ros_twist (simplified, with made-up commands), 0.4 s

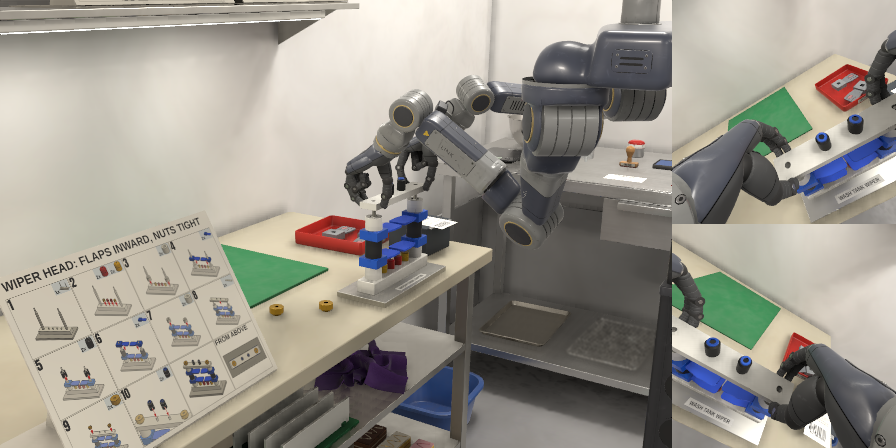R 523 -152 1093, 0 17 -98, 100 0 0, 35, tips 15 19 124, 24 69 125, 7 69 125, -10 43 56, -22 42 51. L 525 33 1093, 0 -17 -99, -100 1 0, 35, tips 15 -20 124, 24 -70 125, 7 -70 125, -10 -43 56, -22 -42 51. Base. Camera -304 1421 1509, 53 -80 -28, -83 -55 0

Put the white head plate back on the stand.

right_twist: {linear: {x: 0.001, y: 0.001, z: -0.043}, angular: {x: 0.00, y: 0.00, z: 0.00}}
right_gripper: {position: 0.020}
right_thumb: {thumb_x: 0.000, thumb_y: 0.000, thumb_z: 0.000}
right_index: {index_x: 0.000, index_y: 0.000, index_z: 0.000}
right_middle: {middle_x: 0.000, middle_y: 0.000, middle_z: 0.000}
right_ring: {ring_x: 0.000, ring_y: 0.000, ring_z: 0.000}
right_little: {little_x: 0.000, little_y: 0.000, little_z: 0.000}
left_twist: {linear: {x: -0.002, y: 0.002, z: -0.042}, angular: {x: 0.00, y: 0.00, z: 0.00}}
left_gripper: {position: 0.020}
left_thumb: {thumb_x: 0.000, thumb_y: 0.000, thumb_z: 0.000}
left_index: {index_x: 0.000, index_y: 0.000, index_z: 0.000}
left_middle: {middle_x: 0.000, middle_y: 0.000, middle_z: 0.000}
left_ring: {ring_x: 0.000, ring_y: 0.000, ring_z: 0.000}
left_little: {little_x: 0.000, little_y: 0.000, little_z: 0.000}
cmd_vel: {linear: {x: 0.000, y: 0.000}, angular: {z: 0.000}}
